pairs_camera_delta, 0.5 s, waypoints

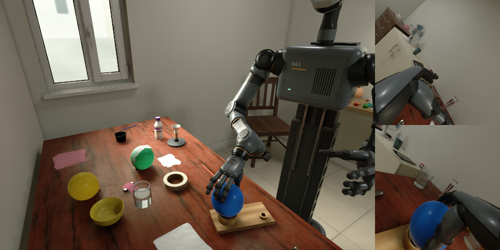R 144 246 751, -21 97 14, -61 -2 -79, 96, tips 18 -18 120, 29 105 120, 6 105 121, -20 126 108. L 391 105 556, -100 0 4, 3 -44 90, 96, tips 17 13 122, 29 -106 124, 6 -107 125, -18 -107 121. Base. Camera 648, -1 -92 -40

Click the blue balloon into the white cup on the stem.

R: position x=-41 y=-62 z=+66 rotation rx=-0.6 ry=+13.9 rz=+1.8 grip=-5 thumb thumb_x=+0 thumb_y=+4 thumb_z=+1 index index_x=-1 index_y=-6 index_z=+2 middle middle_x=+0 middle_y=-7 middle_z=+1 ring ring_x=+0 ring_y=+0 ring_z=+0 | L: position x=+0 y=+0 z=+0
